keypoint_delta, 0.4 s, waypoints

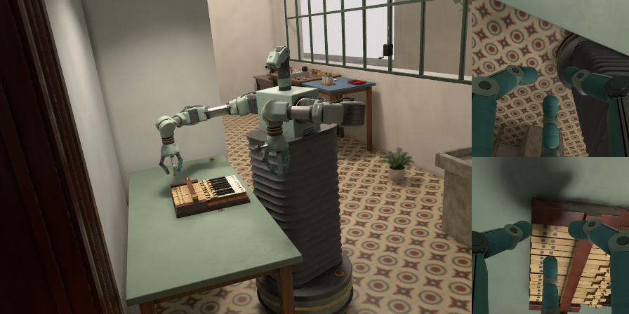R -390 646 1837, 0 100 0, 99 0 -17, 45, tips 0 -30 146, 26 15 147, -27 15 146. L 103 552 1439, 0 100 0, -91 0 42, 32, tips 0 24 147, 20 -12 147, -21 -12 147. Base. Camera 771, -4 31 95, 99 12 0

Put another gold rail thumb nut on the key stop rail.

R548500656497500475504500526t500499500i501501500m499501500 L500499502504500497496500501t500500500i500500500m501500500 B500500500
